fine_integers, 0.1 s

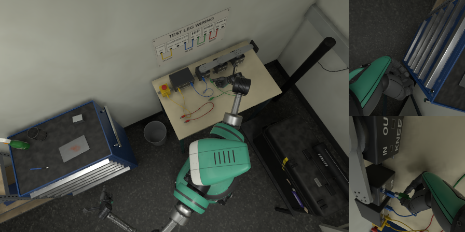R 340 -618 63, 86 49 -15, -3 -24 -97, 1, tips 17 35 124, 16 58 126, 7 45 63, -10 43 56, -22 42 51. L 519 458 194, 64 -63 -45, 6 -54 84, 13, tips 15 -27 124, 15 -67 125, 6 -43 74, -10 -40 66, -22 -39 60. Base. Camera 75 167 1620, 22 -23 -95, -84 -54 -6
34023,-61773,6279,-16444,7505,-9045,92,1695,3522,12404,1589,5755,12550,682,4474,6273,-1002,4296,5574,-2180,4178,5094,51862,45762,19354,20645,4587,7056,1269,1509,-2736,12381,1501,-6661,12547,646,-4349,7375,-1001,-4003,6590,-2159,-3888,5979,0,0,0

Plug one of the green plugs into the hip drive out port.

35565,-62889,5099,-15701,8397,-8959,0,1890,5580,11603,1982,3659,11651,676,4449,6292,-1041,4267,5579,-2114,4095,5155,51875,45754,19351,20645,4587,7058,1265,1461,-2732,12382,1483,-6626,12538,640,-4361,7398,-1004,-4006,6605,-2138,-3889,5981,12,-10,0
